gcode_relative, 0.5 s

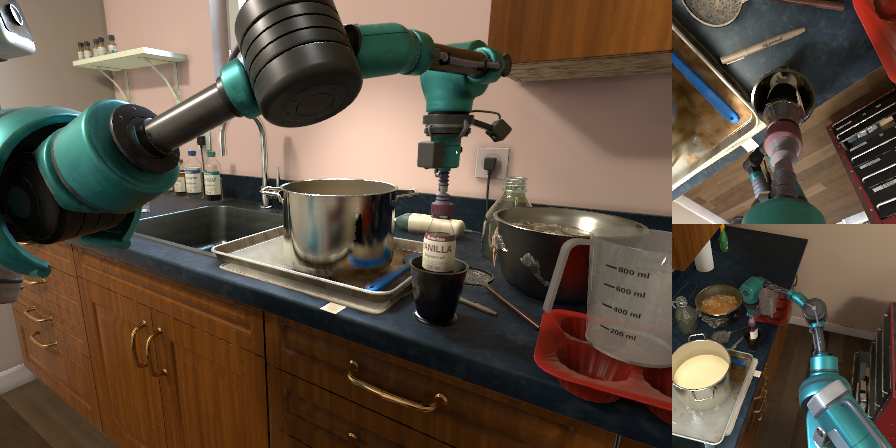R 334 -574 1094, -1 0 -100, -62 -79 0, 0. Camera -253 -617 1201, 91 33 -24, 34 -94 0

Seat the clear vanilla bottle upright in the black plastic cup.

G91 G1 X-0.1 Y0.1 Z-46.7
